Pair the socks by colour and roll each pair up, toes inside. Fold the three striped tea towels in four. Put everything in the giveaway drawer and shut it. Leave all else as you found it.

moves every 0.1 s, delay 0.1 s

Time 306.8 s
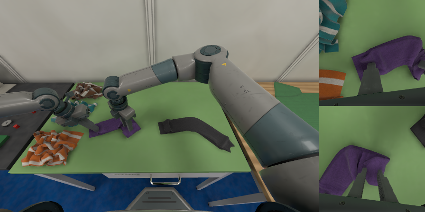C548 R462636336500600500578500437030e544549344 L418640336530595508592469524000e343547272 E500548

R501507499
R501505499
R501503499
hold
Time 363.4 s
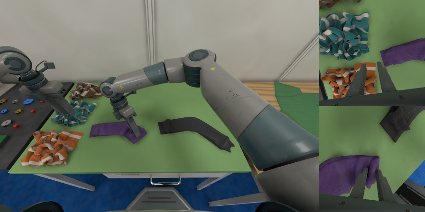C548 R474636327528592473565461435031e536551342 L396610339509600500600491501030e343538269 E500548

R496500503516500516507 Le501499502
R496500503516500516500
R496499503515500516504
R498499502513500514500
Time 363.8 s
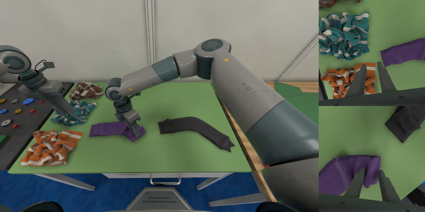C548 R473636328511599490570485430042e545544343 L396610339509600500600491501030e343538269 E500548

R498499501511500512504
R499499500510500511500
R500499499510500510504
R501499498510500510500
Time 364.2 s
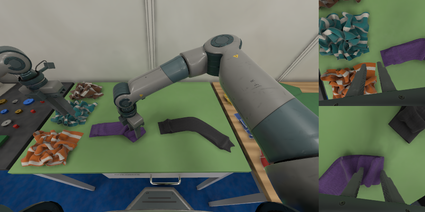C548 R472636329496600504570505429050e552541344 L396610339509600500600491501030e342538269 E500548

R502499498509500509500
R502500498508500508500
R502500498506500506500
R502501497505499505500
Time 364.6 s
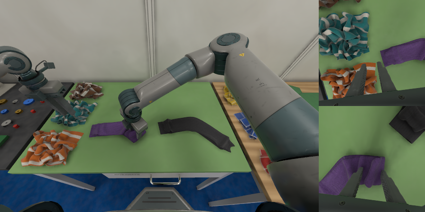C548 R472636329487598513569518430050e556540345 L396610339509600500600491501030e342538269 E500548

R502501497505500505500
hold
R502500498502500502500
hold
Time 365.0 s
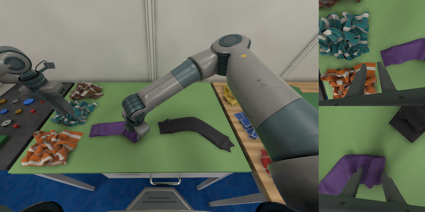C548 R472637328483597517568524431050e558541345 L396610339509600500600491501030e342538269 E500548

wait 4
R501500500
hold
R500501500
R500502500
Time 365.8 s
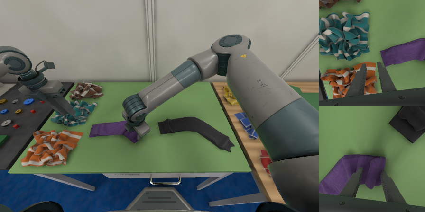C548 R472637328483597517569524431050e558541345 L396610339509600500600491501030e342538269 E500548

hold
R500502499
hold
R501501499
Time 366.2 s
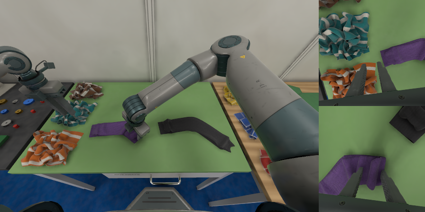C548 R472638328483597517569524431050e558542345 L396610339509600500600491501030e342538269 E500548

R501501500
hold
hold
hold
R501493499 L501498499500500500503
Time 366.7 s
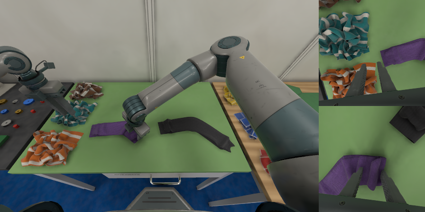C548 R472639329483597517569524431050e558542345 L396610339509600500600491501030e342538269 E500548

R501486499 L502498499500500500507
R501480499 L503498499
R501478499 L504498499500500500503
R501478499 L504498499
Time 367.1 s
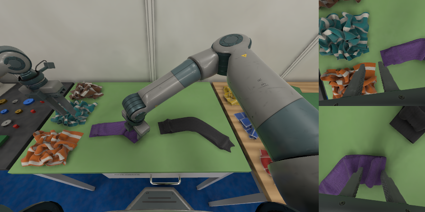C548 R472635329483597517569524431050e558539345 L396610339509600500600491501040e343538269 E500548

R501479499 L505499499500500500504
R506479499499500499500 L507499499500502501500
R512478499497500498500 L509500499500504502504
R524478500496499497500 L513500498500505503500
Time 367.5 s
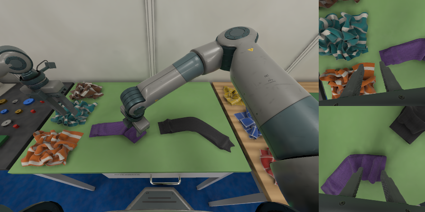C548 R473628329484597517569523431050e560534344 L398610339508600500600492501048e343537271 E500548

R535477502496499496500 L517501497501506503504
R546477503496499496500e540479494 L521501496501506503500
R554478504496500496500 L524502496501506503504
R559480504496500496500 L527502496500506503500
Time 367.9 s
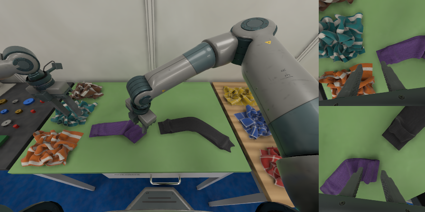C548 R484621330487598512570518431050e572528342 L403611339505600500600495494056e345535275 E500548

R561483503496500496500 L529502495500507503504
R560486502496499496500 L530503495500507503500
R558490501496499496500e551493485 L530503495500507503503
R554494500497500496500 L531504495501507503500
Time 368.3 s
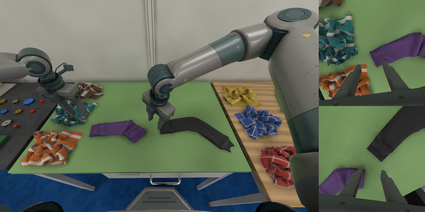C548 R502616331491599508571512431050e591525339 L411612337501600500599499487063e348533282 E500548

R551497499497500497500 L534503495501508502503
R549498497498500497500 L537504494501509501500e520489530
R550499496498500498503 L541504493500510501503
R550499496498500498500 L544505492500511501500
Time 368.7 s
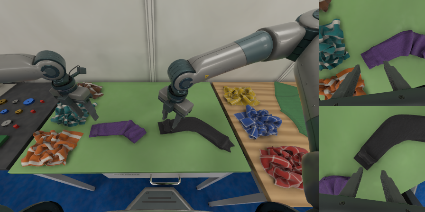C548 R518615331494600505572508431050e606524333 L422613336499600500598501478069e354530292 E500548

R550500495498500498500e545502477 L546505492500511501500
R549500495e543501475 L548506492501511501500
R549499494499500498500 L548507492501510501505
R548499493499500498500 L548507492501510500500
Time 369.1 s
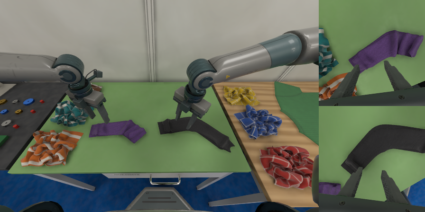C548 R534615330496600503572505431053e620525325 L436615334497600501594503467074e363527304 E500548

R547499493498500498503 L547507491500510501503
R545499493498500498500 L545508492500510501500
R543500493498500498500 L543508492500511501503e540497535
R541500492498500498500 L539508492500511500500e538498530
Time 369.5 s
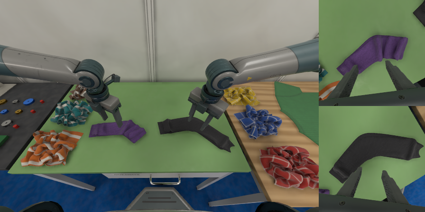C548 R549615328498600502572503431056e633527316 L451618332496600502590505456080e375526316 E500548

R538499492499500498500 L535508493501510500500
R536499492499500498500e526504473 L531509494501509500500
R533500493e525504473 L528509494501508500500
R531501493e524505473 L525510494500508500500
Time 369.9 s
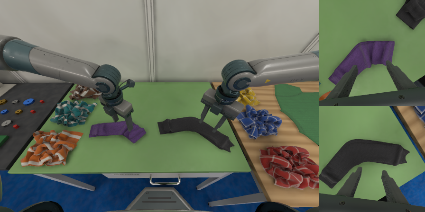C548 R561615326499600500572501431056e643528306 L462621330495600503585506447080e386526324 E500548

R530502492 L523510495500507500500
R529503492 L521511495500507500500
R527504491 L519511495500507500500
R525504491 L517512496500507500500
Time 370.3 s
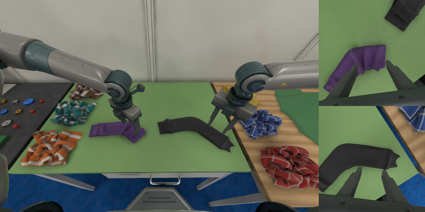C548 R570616324500600500572500431056e650531297 L469624329495600503580506440080e394528330 E500548

R522504491 L514511497500507500500
R515503493 L509508497
hold
hold
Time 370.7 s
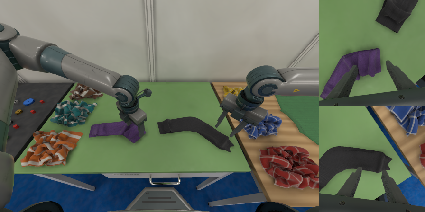C548 R577617322500600500572500431056e655534291 L473628328495600503576506435080e398530332 E500548

R500499499 L500500499
hold
hold
hold
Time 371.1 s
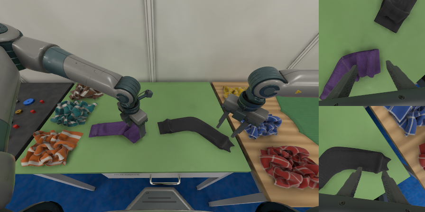C548 R578618322500600500572500431056e655534291 L474628328495600503575506435080e398530332 E500548

hold
L498499499
R498499499 L497499499
hold
hold
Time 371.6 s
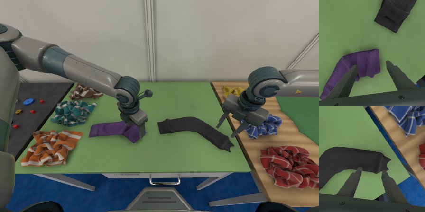C548 R577618322500600500572500431056e655534291 L473628328495600503575506435080e398530332 E500548

hold
hold
L501504497502501501491
L502507495504502503481
L503510492505503504500
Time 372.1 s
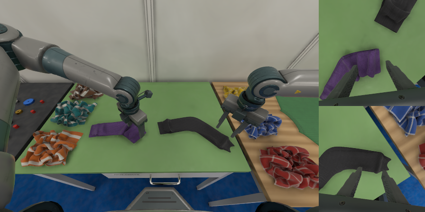C548 R577618322500600500572500431056e655534291 L474629328494600505575508434061e399531333 E500548

L503511492505504505491
L503511492505504505500
L502511494505504505490
L501510495506503505500
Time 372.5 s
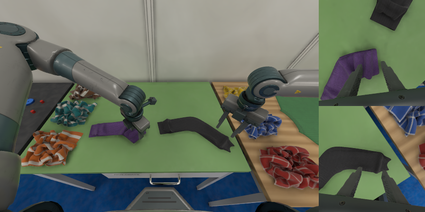C548 R577618322500600500572500431056e655534291 L475633326489599511571516432042e407532336 E500548

L501509497505503505500
L500508498504502503500
L500508499
L498508499
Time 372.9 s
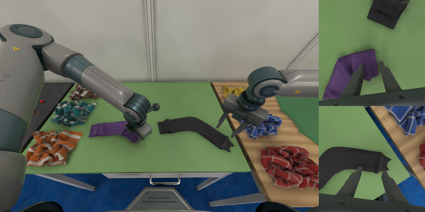C548 R577618322500600500572500431056e654534291 L475636325485598516569522431042e412534339 E500548

L499508499
L499507499
L500507499
L499506499
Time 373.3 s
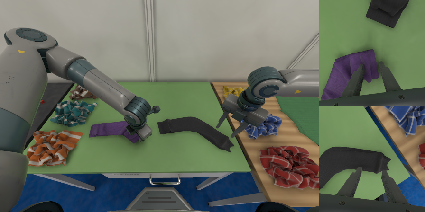C548 R577618322500600500572500431056e655534291 L475638325485598516569522431042e413536339 E500548

L499506499e502501501
Le503500500
hold
hold
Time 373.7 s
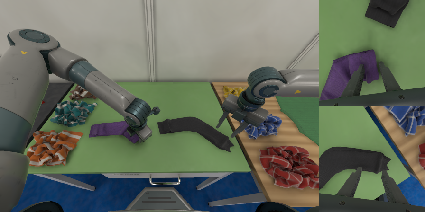C548 R577617322500600500572500431056e655534291 L475639325485598516569522431042e413536339 E500548

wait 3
L499502499
hold
L499502498500500501500
L499502499500500501493
L498502500502500503500
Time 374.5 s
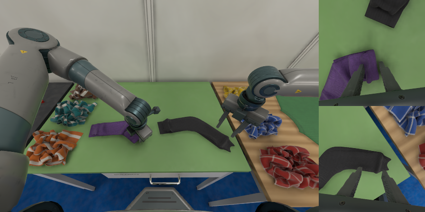C548 R577617322500600500572500431056e655534291 L475639325484597516569522431034e414536340 E500548

L497501502504500504493
L496501503505500505500
L495500503505500505490
L494500504504500504490
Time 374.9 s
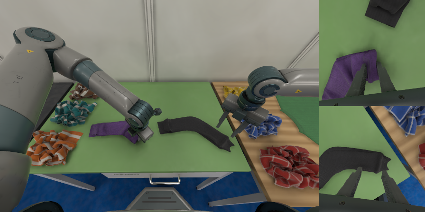C548 R577617322500600500572500431056e654534291 L474639326480596520567528432018e418536341 E500548

L494498503503500502492
L494498503
L495499503501500500494
L496500502500500500495
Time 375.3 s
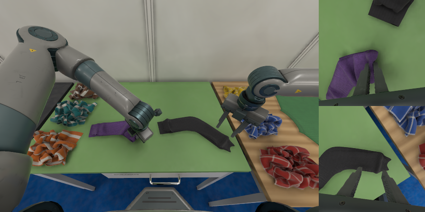C548 R577617322500600500572500431056e655534291 L473639327478595522567531433006e418535341 E500548

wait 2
L499500500
hold
L499501500
hold
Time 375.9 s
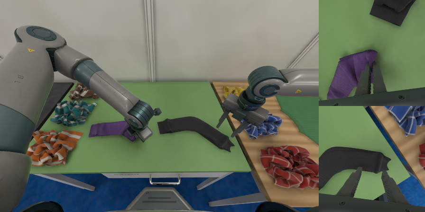C548 R577617322500600500572500431056e655534291 L472639328478595522567531432006e418535340 E500548

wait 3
L498501500
hold
hold
L499501499
hold
L499502499
hold
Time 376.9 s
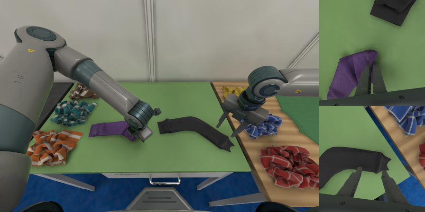C548 R577617322500600500572500431056e655534291 L472639328478595522567532433006e418535341 E500548

L499501499
hold
hold
hold
L499502499
hold
L499501499
hold
hold
hold
L498502499
hold
L499501499
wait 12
L499502499
hold
hold
L499501499
hold
hold
hold
hold
hold
hold
hold
hold
hold
L499498499497499496500
L499495499493499493500
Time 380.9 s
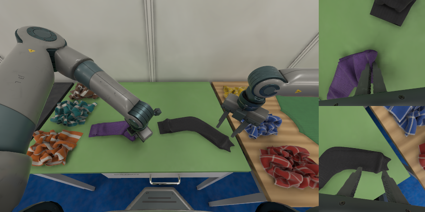C548 R577617322500600500572500431056e655534291 L472639328478595522567531432006e418536341 E500548

L497493500491499490500
L496491501490499489500
L496490502490498489500
L495489502489498489500
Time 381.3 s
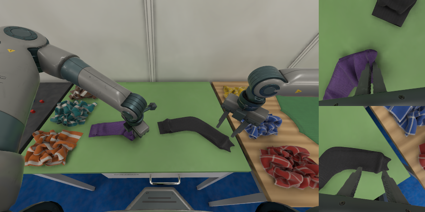C548 R577617322500600500572500431056e655534291 L472637328489599511571516431006e404534336 E500548

L493487503489496488500
R499499499 L491485504488494487500
L489483506488492486500
L487482507488492485500
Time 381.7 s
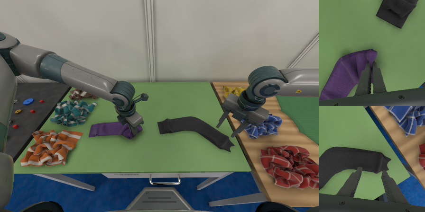C548 R577617322500600500572500431056e655534291 L469633329502600498575497434006e389534328 E500548

L486483508488491485500
L486486508489491485500
L486491508490491485500
L486495508491491486490
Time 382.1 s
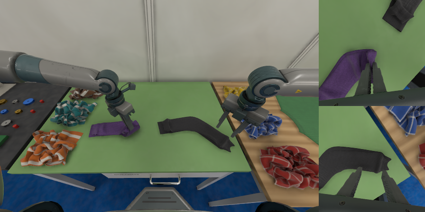C548 R577617322500600500572500431056e655534291 L465628332519597487579477443006e374537318 E500548

L486499507491492486500e469516474
L486500507492492486500
L486502507492491486500
L487502507492491486500
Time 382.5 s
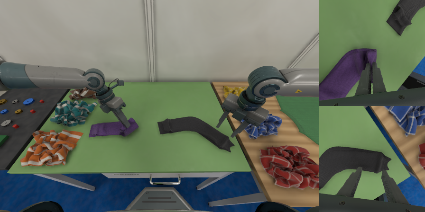C548 R577617322500600500572500431056e655534291 L461628335536591481579459454005e365543310 E500548

L487503507492491487500
L488503507493491487500
L489503506494492488500
L489504505495493489500
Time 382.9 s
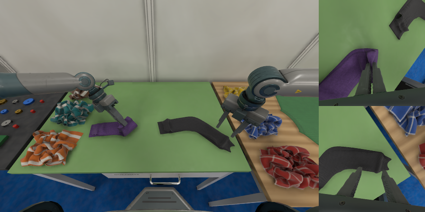C548 R577617322500600500572500431056e655534291 L457629337550583478576445465005e358549302 E500548

L490505505496494490500
L490506505496494491500
L491507505496494491500
L491508505497494491500
